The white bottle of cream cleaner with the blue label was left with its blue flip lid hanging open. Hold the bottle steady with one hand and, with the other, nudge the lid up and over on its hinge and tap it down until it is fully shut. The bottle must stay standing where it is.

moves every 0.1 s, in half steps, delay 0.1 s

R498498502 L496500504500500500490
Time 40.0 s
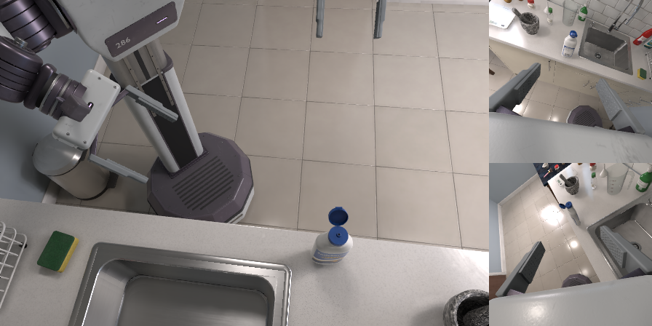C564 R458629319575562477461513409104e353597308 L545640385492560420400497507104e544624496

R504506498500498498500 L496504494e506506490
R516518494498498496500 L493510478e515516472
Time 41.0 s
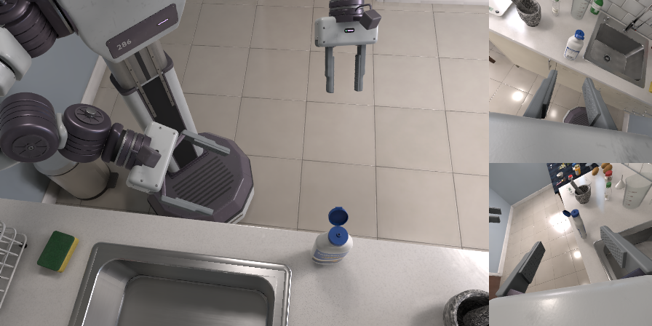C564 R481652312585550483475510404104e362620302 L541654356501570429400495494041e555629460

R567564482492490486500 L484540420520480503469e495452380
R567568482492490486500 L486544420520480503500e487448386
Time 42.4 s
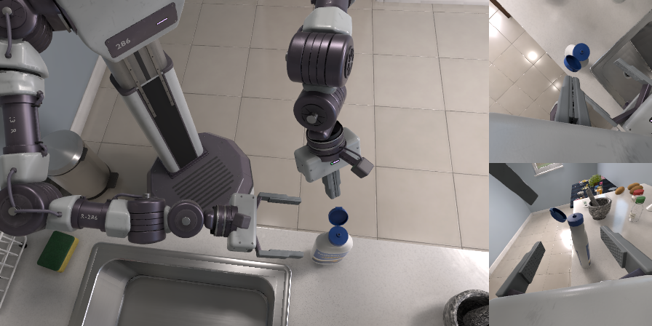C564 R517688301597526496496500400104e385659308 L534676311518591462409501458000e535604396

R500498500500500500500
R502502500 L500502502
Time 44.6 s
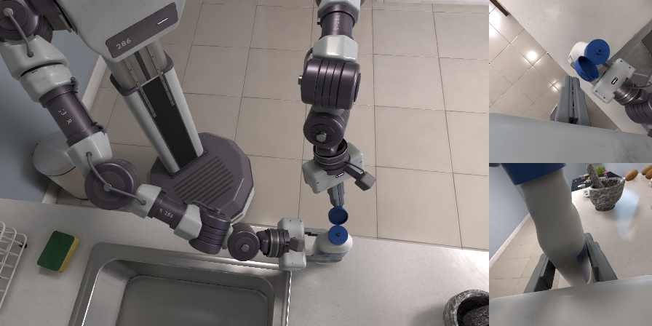C564 R543715296597526498498500400045e421669324 L539691311518591462409500458000e537614397

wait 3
R494496506 L496496506
R494494506
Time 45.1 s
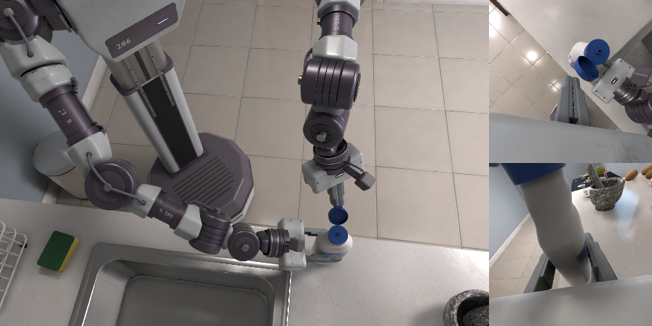C564 R543715296597526498498500400045e421669324 L539691311518591462409500458000e537614397

L496496504
hold
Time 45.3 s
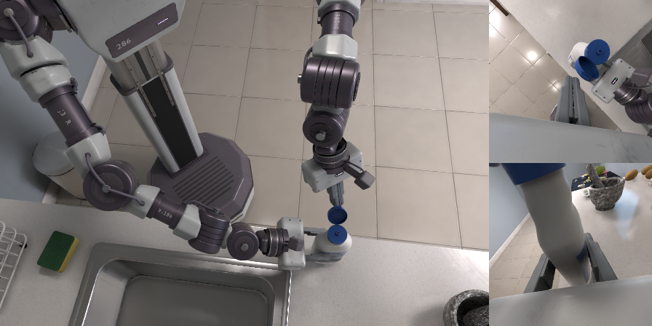C564 R543715297597526498498500400045e420669323 L538691312518591462409500458000e537613397

hold
L496486496
L494476488
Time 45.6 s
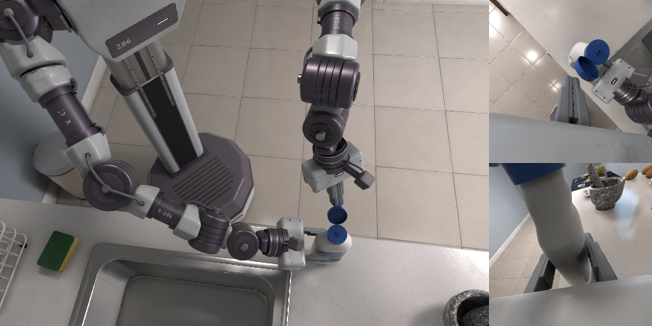C564 R543715297597526498498501400045e420669323 L538691311518591462409500458000e537613397

L493472476
L495478466
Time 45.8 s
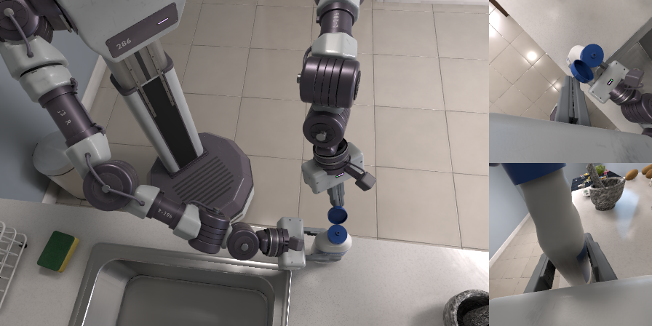C564 R543715297597526498498500400045e420669323 L538688309518591462409500458000e536612396

L495486458
L497494456
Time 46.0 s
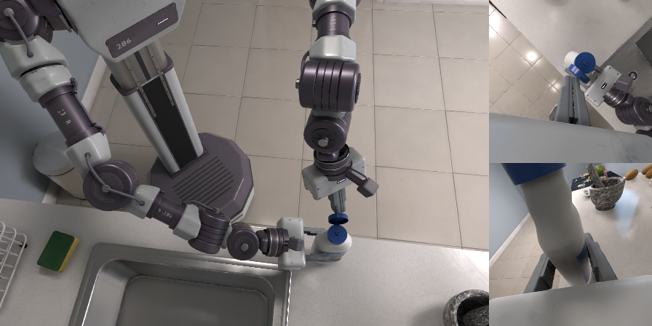C564 R543715297597526498498501400045e420669323 L538686305518591462409500458000e533611392

L497498458
L497500462
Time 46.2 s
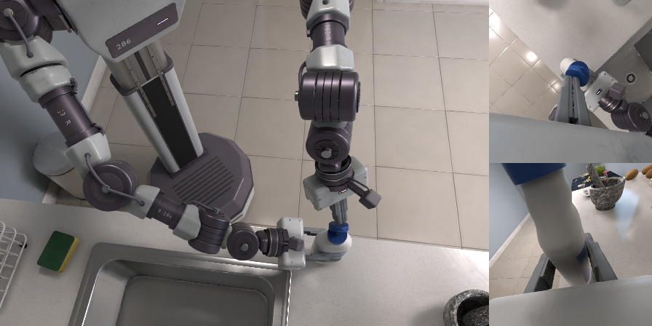C564 R543715297597526498498501400045e420669323 L538686300518591462409500458000e529611388

L497502466
L497502470
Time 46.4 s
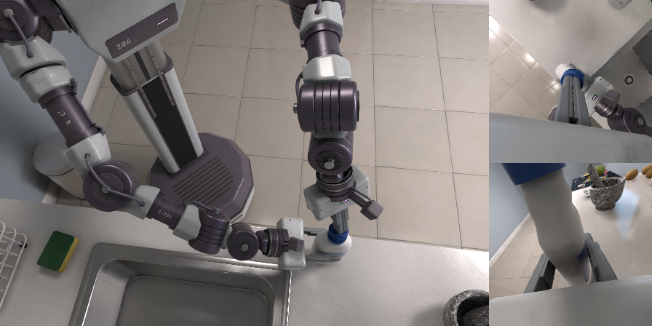C564 R543715297597526498498501400045e420669323 L538686295518591462409500458000e524611384

L497508480
L496516490
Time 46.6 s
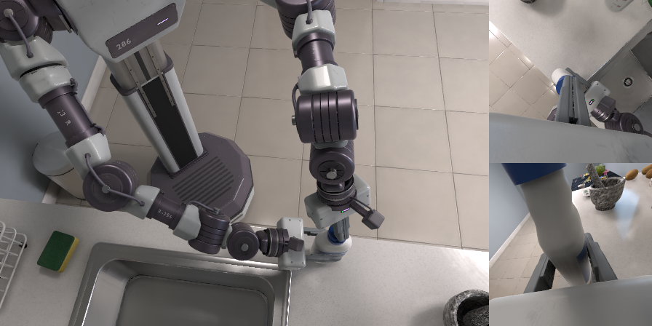C564 R543715297597526498498501400045e420669323 L538687292518591462409500458000e519612380

L496522500
R498496506498498500500 L498530506
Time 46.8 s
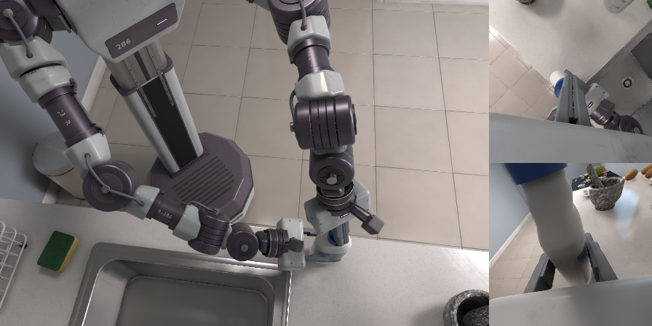C564 R543715296597526498498501400045e420669323 L538688290518591462409500458000e517613378

L498536508
L498540506
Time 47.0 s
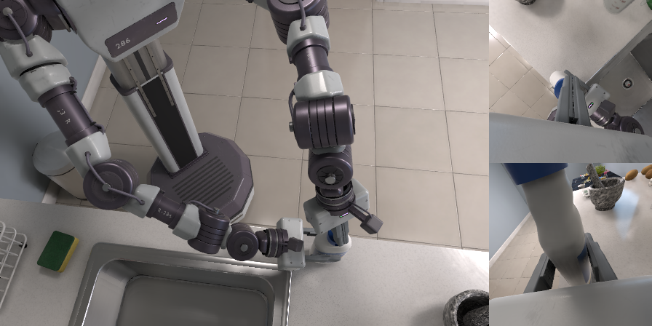C564 R543715296597526498498500400045e420669323 L538688290518590461409500458000e517614378

L498542506
hold
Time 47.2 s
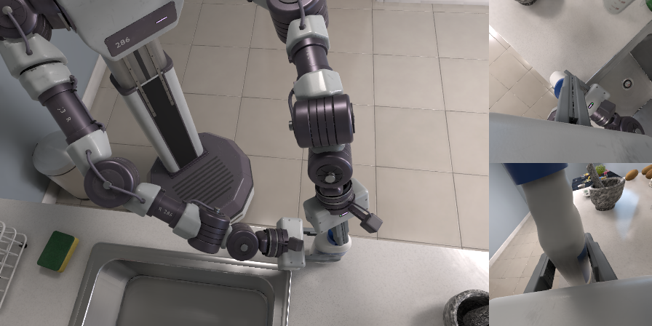C564 R543715297597526498498500400045e421669324 L538688291518590461409500458000e517614378

hold
L496516506
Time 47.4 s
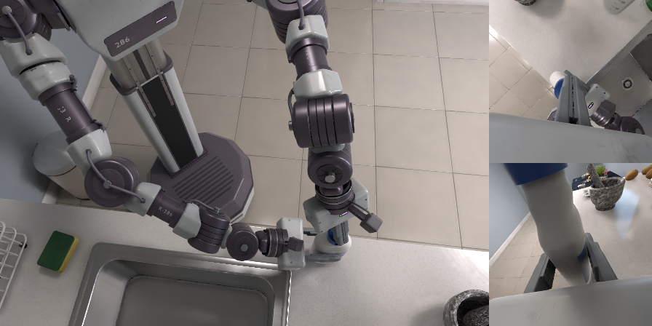C564 R543715297597526498498500400045e421669324 L538688291518590461409500458000e517614378

R500496504500500500540 L496490508502500502540
R500496502500500500540 L494460508502500502540
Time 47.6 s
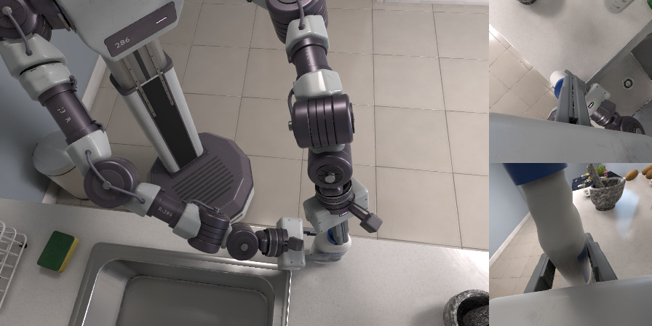C564 R543715297597526498498500400045e421669324 L538688291518591462409500458000e517614378

R498496504500500500540 L492430514500500500540
R494494508500500500540 L487418520498500500540
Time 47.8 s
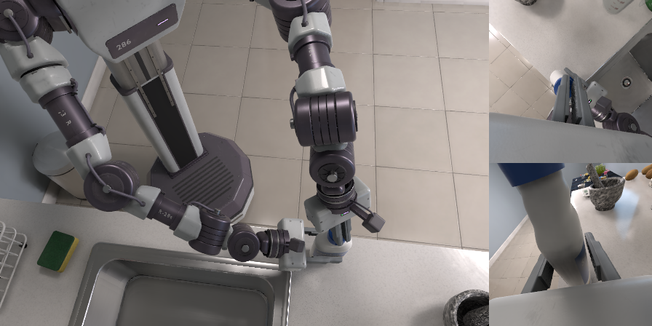C564 R543715296597526498498500400054e420669323 L537683291518591462409500458011e517612378

R490494508500500500540 L487422526500500500540
R476492505498500500537 L489426526500500500540
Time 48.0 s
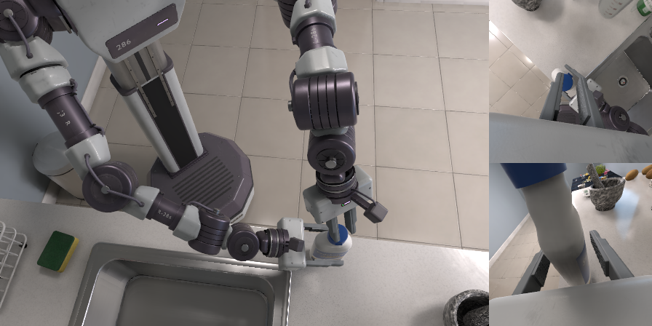C564 R543714297597526499498500400071e420669323 L536675293518591462409500458028e519606380

R454486501 L489432524500500500540
R428470500 L489444522502500500540e494456512
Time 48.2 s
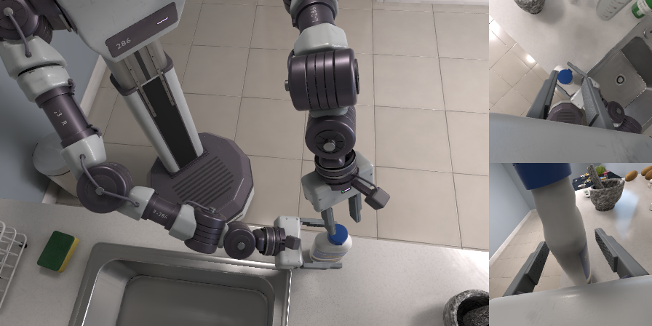C564 R540714297597526498498499400089e417669322 L535667295518590461409500458046e520601382

R412452504 L487456520502500500540e490458508
R412436506 L492474514500500500540e492478500
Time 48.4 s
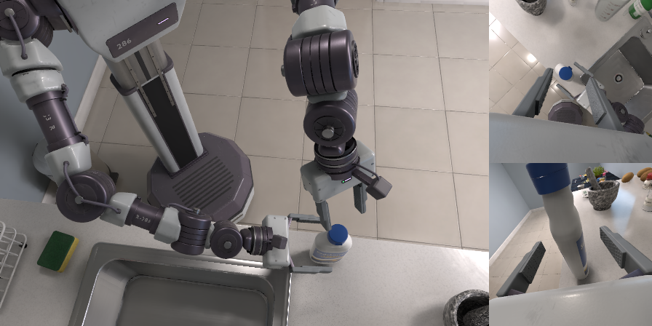C564 R532710297596526498498499400104e408669317 L535662297518591462409500458064e520596384

R422424506 L496490508500500500535
R446428505
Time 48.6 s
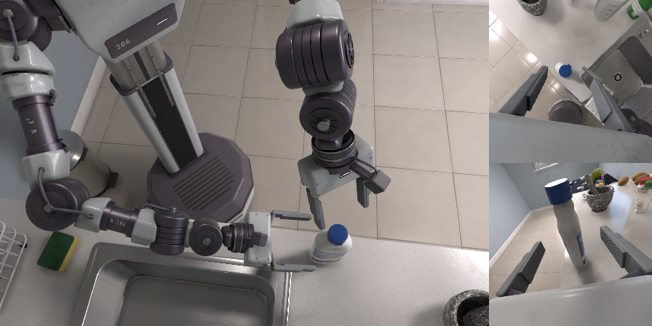C564 R522703297597526498498499400104e396666313 L534659298518591462409500458082e520593386

R468442503
R486464504
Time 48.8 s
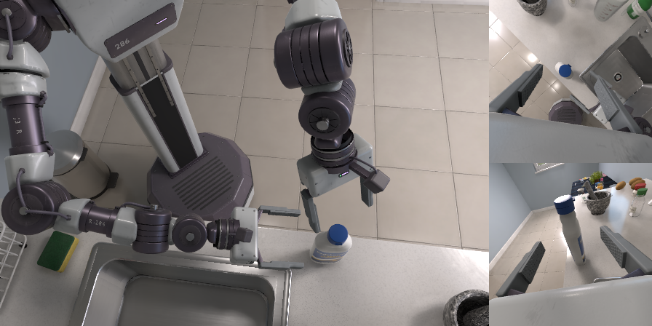C564 R517696297597526498498500400104e388663310 L533659298518591462409501458100e520593385

hold
hold
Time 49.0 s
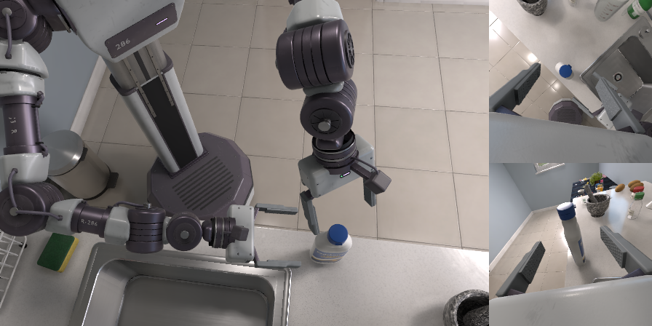C564 R516693297597526498498500400104e385660309 L534659297518591462409500458104e520593385

hold
L498498506
hold
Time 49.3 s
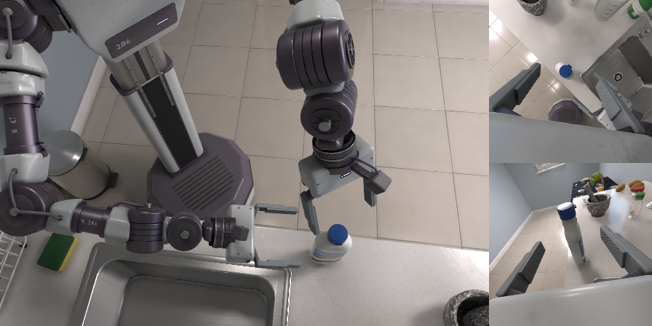C564 R516693297597526498498500400104e385660308 L534659297518591462409500458104e520593385

hold
R502500502
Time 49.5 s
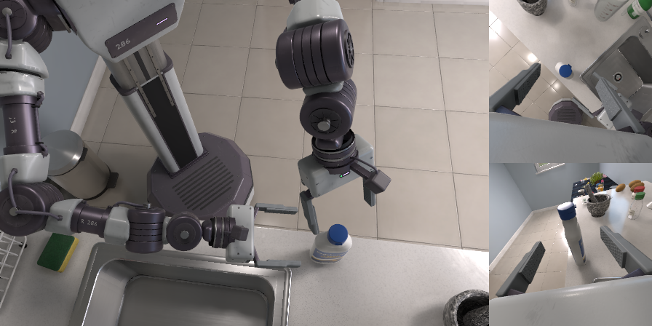C564 R516693297597526498498500400104e385660309 L534659298518591462409500458104e520593386

hold
hold
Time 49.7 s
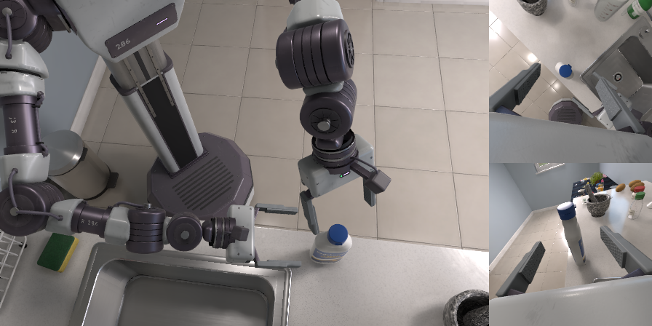C564 R516693297597526498498500400104e385660309 L534659298518591462409500458104e520593386

R500498504
hold
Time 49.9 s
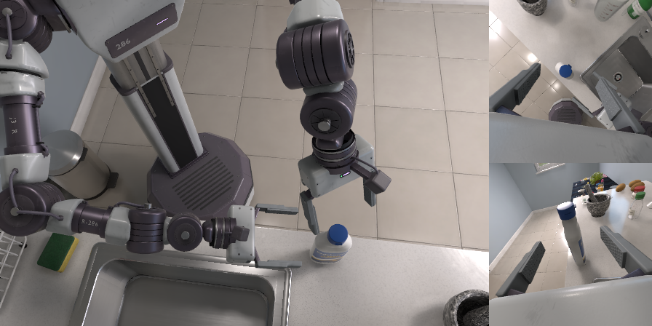C564 R516693297597526498498500400104e385660309 L534659298518591462409500458104e520593386

hold
hold
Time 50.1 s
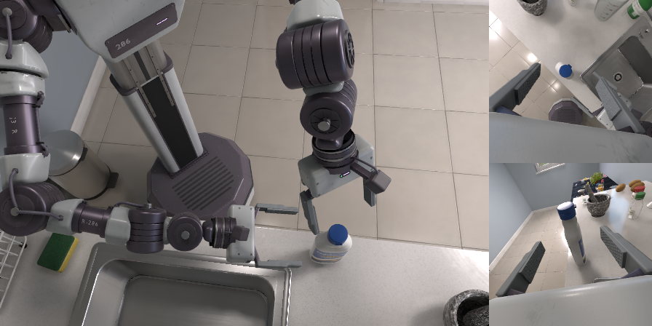C564 R516693297597526498498500400104e385660309 L534659298518591462409500458104e520593386

hold
hold
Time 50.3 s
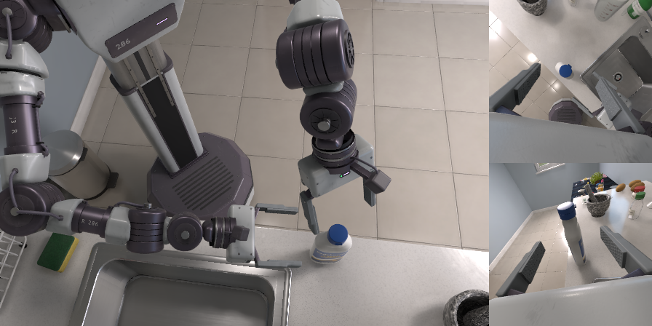C564 R516693297597526498498500400104e385660309 L534659298518591462409500458104e520593386

hold
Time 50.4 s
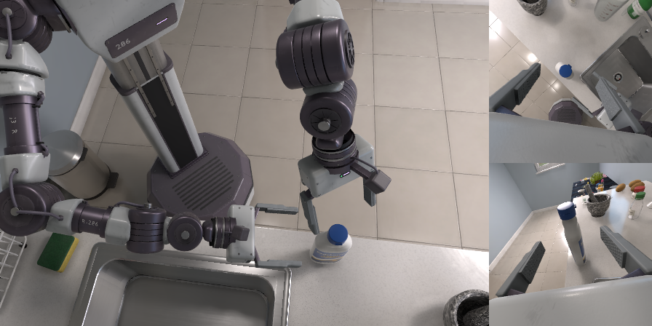C564 R516693297597526498498500400104e385660309 L534659298518591462409500458104e520593386

hold
hold
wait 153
done
